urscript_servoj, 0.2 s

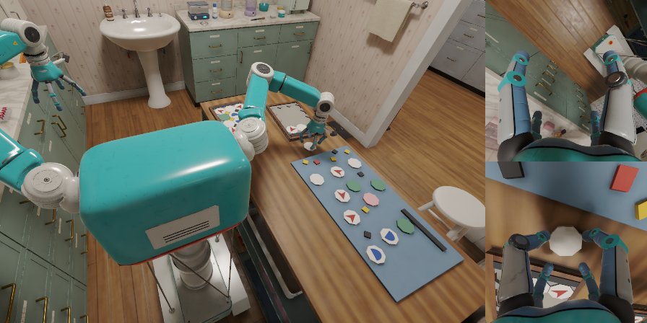R joints 95 46 116 107 84 76 -12, 159 -666 39, -1 0 -100, 48 88 0, 65, tips 0 -40 123, 40 0 123, 0 39 123, -40 0 123. L joints 119 66 -92 83 -61 97 -49, 499 282 274, 0 0 -100, 0 -100 0, 126, tips 0 73 123, 73 0 123, 0 -73 123, -73 0 123. Torso joints 340. Base. Camera -433 13 768, 60 -32 -74, -41 -91 6
servoj([1.6587, 0.7943, 2.0324, 1.8632, 1.4727, 1.3346, -0.2123]) # right
rq_move(123) # right
set_thumb([0.000, -0.040, 0.123]) # right
set_index([0.040, 0.000, 0.123]) # right
set_middle([0.000, 0.039, 0.123]) # right
set_ring([-0.040, 0.000, 0.123]) # right
servoj([2.0775, 1.1520, -1.6143, 1.4501, -1.0723, 1.6984, -0.8634]) # left
rq_move(0) # left
set_thumb([0.000, 0.073, 0.123]) # left
set_index([0.073, 0.000, 0.123]) # left
set_middle([0.000, -0.073, 0.123]) # left
set_ring([-0.073, 0.000, 0.123]) # left
set_torso([0.340])
set_base([0.000, 0.000, 0.0000])

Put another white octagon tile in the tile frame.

servoj([1.6525, 0.8023, 2.0376, 1.8627, 1.4768, 1.3296, -0.2378]) # right
rq_move(122) # right
set_middle([0.000, 0.040, 0.123]) # right
